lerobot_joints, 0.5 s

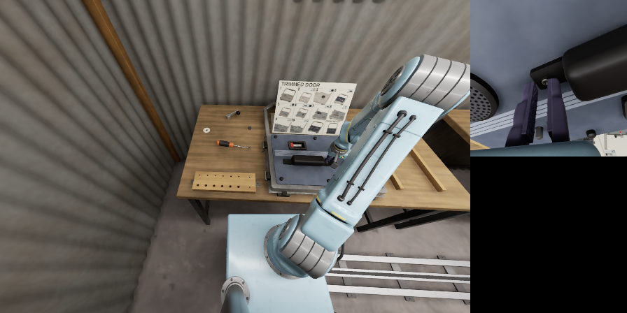R joints 37 39 2 115 -10 30 -25, 436 -269 102, 0 0 -100, 28 96 0, 13. Torso joints 564. Base. Head 0 55. Camera 12 185 740, 57 0 -82, 0 -100 0
{"j1.pos": 36.9, "j2.pos": 38.7, "j3.pos": 1.6, "j4.pos": 114.9, "j5.pos": -9.7, "j6.pos": 30.5, "j7.pos": -25.3, "grip.pos": 18, "t1.pos": 563.8, "forward.pos": 0.0, "left.pos": 0.0, "turn_left.pos": 0.0, "pan.pos": 0.0, "tilt.pos": 55.0}

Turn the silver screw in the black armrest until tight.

{"j1.pos": 49.9, "j2.pos": 39.7, "j3.pos": 18.0, "j4.pos": 115.7, "j5.pos": -32.4, "j6.pos": 32.2, "j7.pos": -73.3, "grip.pos": 18, "t1.pos": 563.8, "forward.pos": 0.0, "left.pos": 0.0, "turn_left.pos": 0.0, "pan.pos": 0.0, "tilt.pos": 55.0}
